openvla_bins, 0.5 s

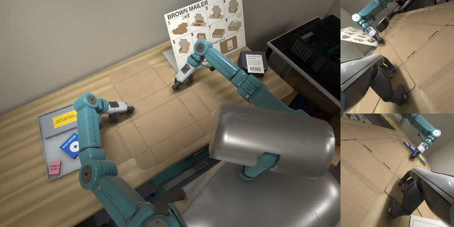R 62 -128 1123, -1 52 86, -85 45 -28, 28, tips 16 17 106, 16 77 107, 6 44 74. L -217 21 1043, 1 49 87, -85 47 -25, 28, tips 16 -17 107, 16 -76 107, 6 -44 74. Base. Camera 913, -1 -49 -87

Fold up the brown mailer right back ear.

121 130 125 121 117 134 74 128 128 128 128 128 129 128 128 128 128 128 129 128 128 128 76 128 128 128 128 128 128 128 128 128 128 128 128
